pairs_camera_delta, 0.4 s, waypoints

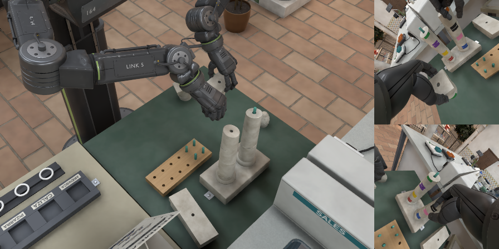R 69 -25 1073, 2 64 76, 93 27 -25, 8, tips 13 25 105, 12 54 106, 5 36 62, -9 34 55, -18 33 49. L 97 -127 1209, -3 54 84, -73 -59 36, 50, tips 13 -8 105, 20 -70 106, 5 -70 105, -8 -35 48, -18 -35 43. Base. Camera 1067, 0 -63 -77

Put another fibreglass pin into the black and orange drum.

R: position x=-56 y=+38 z=+90 rotation rx=+0.3 ry=-0.5 rz=+0.2 thumb thumb_x=+0 thumb_y=+1 thumb_z=+0 index index_x=+1 index_y=-1 index_z=+0 middle middle_x=+0 middle_y=+0 middle_z=+0 ring ring_x=+0 ring_y=+0 ring_z=+0 little little_x=+0 little_y=+0 little_z=+0 | L: position x=+27 y=-14 z=-104 rotation rx=-0.5 ry=+0.3 rz=+0.1 grip=-14 thumb thumb_x=+2 thumb_y=-42 thumb_z=-14 index index_x=-2 index_y=+24 index_z=-4 middle middle_x=+0 middle_y=+21 middle_z=-6 ring ring_x=+0 ring_y=+0 ring_z=+0 little little_x=+0 little_y=+0 little_z=-1 | base forward=+0 left=+0 turn_left=+0.0
